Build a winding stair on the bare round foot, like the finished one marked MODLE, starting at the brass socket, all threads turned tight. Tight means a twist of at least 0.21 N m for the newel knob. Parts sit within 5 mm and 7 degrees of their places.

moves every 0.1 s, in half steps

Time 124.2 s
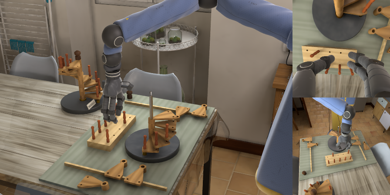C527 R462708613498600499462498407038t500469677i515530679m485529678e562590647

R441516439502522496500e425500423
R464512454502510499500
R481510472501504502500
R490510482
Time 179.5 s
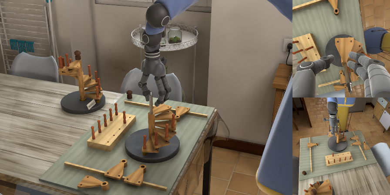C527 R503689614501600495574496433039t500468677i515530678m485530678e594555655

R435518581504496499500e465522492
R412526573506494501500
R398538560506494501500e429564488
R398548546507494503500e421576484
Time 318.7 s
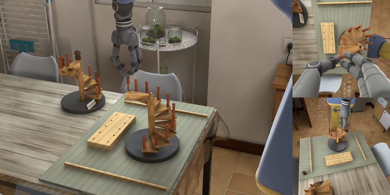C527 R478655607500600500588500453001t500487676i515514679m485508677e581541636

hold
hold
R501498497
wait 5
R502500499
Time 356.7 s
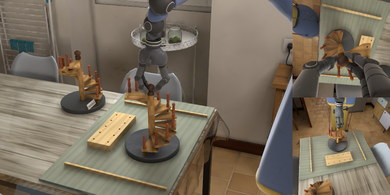C527 R502672601495600503405494531014t500482676i515519678m485517678e593554654

hold
Rt500508497i500492497m500494497
hold
Rt500510496i500491496m500493497
R501498497500498500500t500505499i500495499m500496499
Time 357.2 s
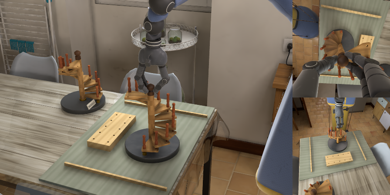C527 R502672601495600504406494533014t500482676i515519678m485517677e593553654

R501498497500496500500t500499500i500500501m500500501
R501498497500492500500t500498500i500501500m500501500
R501498497500488500500t500497500i500502500m500503500
R501498497500476500500t500497500i500504500m500504500e504494499
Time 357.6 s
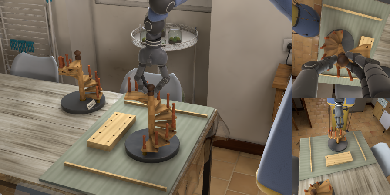C527 R502672601494600503404494526019t500479676i515521678m485519678e594553654

R502498499503460501500t500497500i500504500m500504500
R500496500503440501500
R500496500500418500500e512494504
R499498503500406500500t500499500m500502500
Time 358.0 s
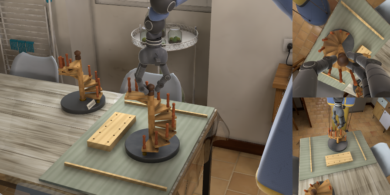C527 R502672602494600500403494477024t500477676i515524678m485522678e596551654

R498498501500402500500t500498500e512490499
R497498499500402500500
R497496499500402500500e505486494
R497496499500402500500
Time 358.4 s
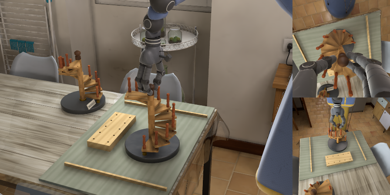C527 R501672602495600496442493419027t500475676i515524678m485524678e597548653

R496496498500404500500e497482488
R496498498500404500500
R496498498501404502500e490478478
R496498498501404502500
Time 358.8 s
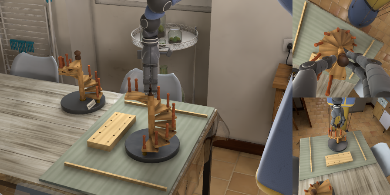C527 R501672602498600493507493400027t500475676i515524678m485524678e596543649

R497496495500402500500e484474470
R497496495500400500500
R497496495500402500500e480470463
R498498494500398500500
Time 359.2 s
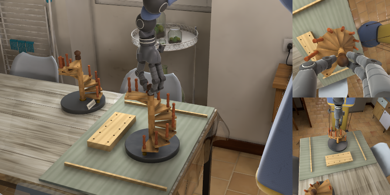C527 R500672602503600493565493424027t500475676i515524678m485524678e592537642

R498496494501398502500
R499498491501400502500e480468453
R500498493501398502500e480464446
R500496493502394499500
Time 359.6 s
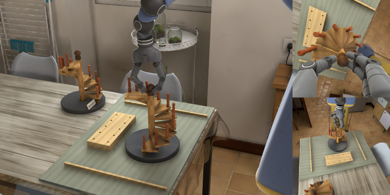C527 R500672601506600497600494497027t500475676i515524678m485524678e588529632

R502496492500394500500
R502498492500394500500e486468451
R504498495501394502500
R504496495501394502500e494466448
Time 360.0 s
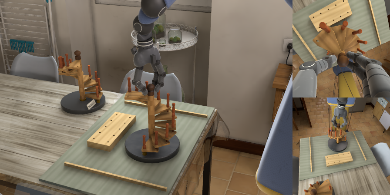C527 R500672600506600502579494561027t500475676i515524678m485524678e586522621

R504496495500394500500
R504496495500396500500
R505498497500394500500e501472458
R506498498501394502500
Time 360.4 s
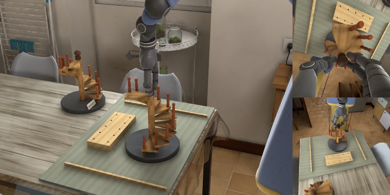C527 R501672600503600506505494600027t500475676i515525678m485524678e586515610

R506496498501396502500
R504496499500408500500e510500510
R503498498500426500500e512524553
R503500501500450500500e509530559
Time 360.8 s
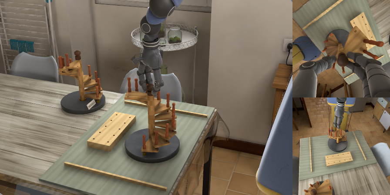C527 R502672600498600506447494584027t500475676i515525678m485524678e588513611

R502498499500470500500e504522538
R501496494500486500500
hold
R499496496
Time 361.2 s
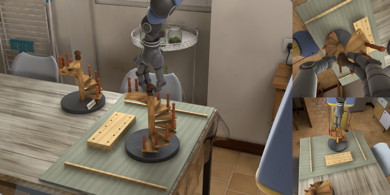C527 R502672600497600506439494579027t500475676i515525678m485524678e590515616

hold
Rt500503500i500496500m500497500
Rt500504500i500494500m500495500
R501498497t500504500
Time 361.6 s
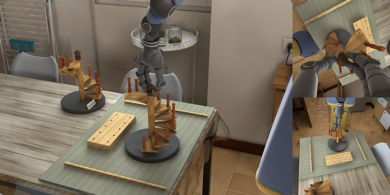C527 R502672601497600506439494579021t500478676i515521678m485521678e590515616

Rt500504500i500494500m500495500
Rt500504500i500499499m500495500
Rt500501500i500497499m500499500
Rt500506497i500493497m500496498
Rt500511495i500489496m500493496
Rm500492496
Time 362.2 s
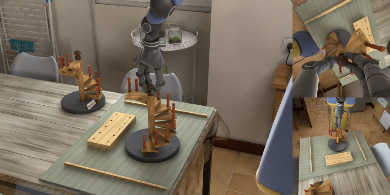C527 R502672601498600505439494579014t500481676i515518678m485517677e590516616

R499498496500514500500t500511496m500493498e495520525
R499498496500532500500i500490497e495538549
R499498496500554500500t500511496i500489497m500492498e492568581
R497498495502574499500t500510497i500490497m500493498e489584590
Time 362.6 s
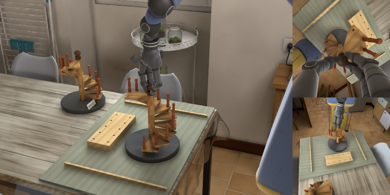C527 R501672600499600506464494593014t500481676i515518678m485516678e590522625

R497498495502592499500t500512496i500489496m500492497
R497498495500602500500t500515494i500487495m500490496
R497498495500608500500m500490496
R496498498499610498500i500487495
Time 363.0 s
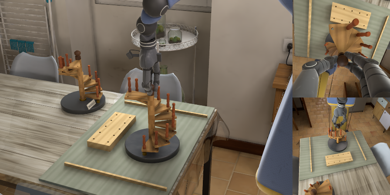C527 R501672600504600504536495593013t500481676i515518678m485516677e588534636

R494498499499608498500e488538525
R497498499502606499500
R497498499502606499500
R498498501500606500500e501542533
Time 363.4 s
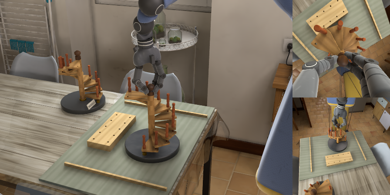C527 R500672601506600500591494541013t500481676i515517678m485516677e587542642

R498498501500604500500
R498498501500602500500
R499498503499600498500e509528528
R501498502500596500500e513518523
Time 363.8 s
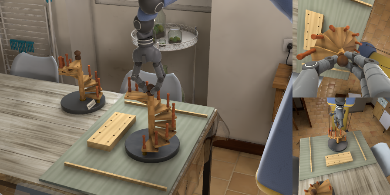C527 R500672601505600495595494469013t500481676i515517678m485516677e589548648

R501498502500592500500
R503498501500594500500e516532530
R504498502500596500500
R503498501500598500500e516532528
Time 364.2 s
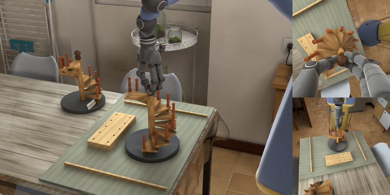C527 R500672602502600494561494421013t500482676i515518678m485516677e592554653

R504498499500598500500
R504498499500600500500e515530526
R504498499500598500500
R506498498500598500500e512526521
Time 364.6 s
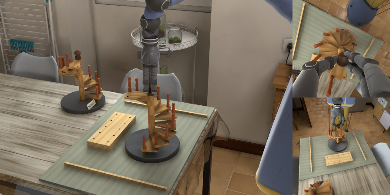C527 R501672602497600494494494400013t500482676i515518678m485516677e595559658

R505498497500596500500
R505498497500596500500e505520514
R505498497500596500500
R504498495500594500500e497516507
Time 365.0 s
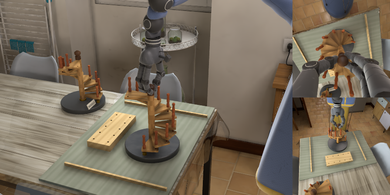C527 R501672602494600496431493428013t500482676i515518678m485516677e596563661

R504498495500594500500
R503498493500594500500e491514501
R503498493500592500500
R503498493502586499500e488484486
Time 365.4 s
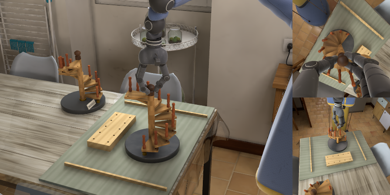C527 R502672602493600500401493487013t500482676i515518678m485516677e594566661

R503498493502576499500e493444468
R501498494502556499500e497442468
R502498496500536500500
R501498497500518500500
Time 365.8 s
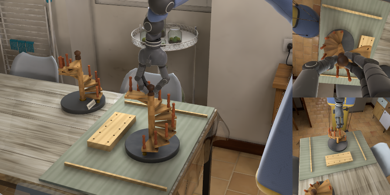C527 R502672601495600503405494531013t500482676i515518678m485516677e593557656

R501498497500506500500t500513495i500488496
Rt500514494i500486495m500489496
hold
Ri500487495m500490496
Rt500507497i500493498m500495498
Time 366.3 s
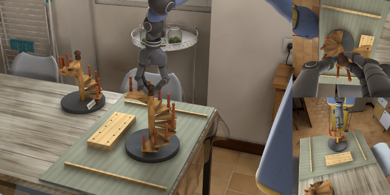C527 R502672601495600503406494532013t500482676i515518678m485516677e593557656

R501498497500496500500t500500501i500499500m500500501
R501498497500492500500t500499500i500501500m500502500
R502498499503488501500t500497500i500503500m500503500
R502498499503476501500t500497499i500503499m500504499e504494499
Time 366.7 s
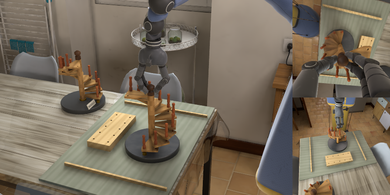C527 R502672601494600503404494527017t500480676i515520678m485518678e593557656

R501498497500460500500t500497500i500503500
R502498499500438500500t500498500i500503500m500503500
R501498502500418500500i500502500m500501500e516492506
R498496501500408500500i500501500m500502500
